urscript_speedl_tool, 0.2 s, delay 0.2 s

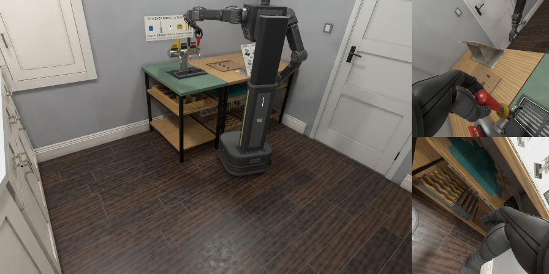R 683 855 2123, 20 98 -2, -41 10 91, 81, tips 13 -10 103, 18 89 104, 3 90 105, -11 90 102, -24 88 86. L -46 434 2338, 0 100 0, -94 0 -33, 21, tips 13 -22 104, 20 -57 106, 5 -54 105, -8 -34 48, -18 -34 43. Base. Camera 1515, 3 55 84, 100 -5 0

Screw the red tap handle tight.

speedl(in_tool([0.000, 0.000, 0.000, 0.00, 0.00, 0.00]), a=5) # right
rq_move(0) # right
set_thumb([0.000, 0.000, 0.000]) # right
set_index([0.000, 0.000, 0.000]) # right
set_middle([0.000, 0.000, 0.000]) # right
set_ring([0.000, 0.000, 0.000]) # right
set_little([0.000, 0.000, 0.000]) # right
speedl(in_tool([0.000, 0.000, 0.000, 0.00, 0.00, 0.00]), a=5) # left
rq_move(230) # left
set_thumb([-0.002, 0.063, 0.016]) # left
set_index([0.004, -0.054, 0.010]) # left
set_middle([0.000, -0.026, 0.015]) # left
set_ring([0.000, 0.000, 0.000]) # left
set_little([0.000, 0.000, 0.000]) # left
set_base([0.000, 0.000, 0.00])
